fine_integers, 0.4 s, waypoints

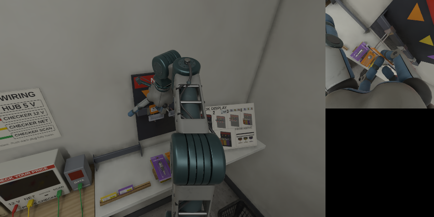R 593 193 404, 49 14 -86, 41 -91 8, 128, tips 0 -126 136, 16 0 161, 0 21 125, 4 0 146. Base. Camera 31 164 728, 87 1 -50, 1 -100 0
59339,19295,40413,-29253,-6551,-8142,12812,0,-12627,13570,1576,0,16060,0,2085,12454,395,0,14574,0,0,0

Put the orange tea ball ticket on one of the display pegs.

59337,19495,40213,-29201,-6564,-8171,12756,0,-12569,13522,586,0,15632,0,2078,12462,893,0,14213,24,-1,-1
